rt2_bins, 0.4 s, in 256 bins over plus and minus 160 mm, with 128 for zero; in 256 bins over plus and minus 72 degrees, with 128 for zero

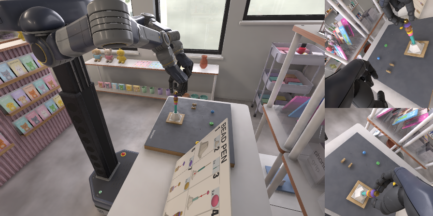R 451 21 192, -22 0 -98, 98 -1 -22, 19, tips 15 30 125, 24 64 125, 7 64 126, -10 40 66, -21 39 59. L 447 234 166, 0 0 -100, -82 57 0, 18, tips 17 -24 106, 17 -70 108, 6 -43 74, -10 -40 66, -22 -39 60. Base. Camera 602 -642 577, -26 78 -58, 96 29 -4

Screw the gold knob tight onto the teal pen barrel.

0 128 128 128 128 128 205 204 128 128 128 128 128 128 128 128 128 128 128 128 128 128 128 128 128 128 128 128 128 208 128 128 128 128 128 128 128 128 128 128 128 128 128 128 128 128 128 128
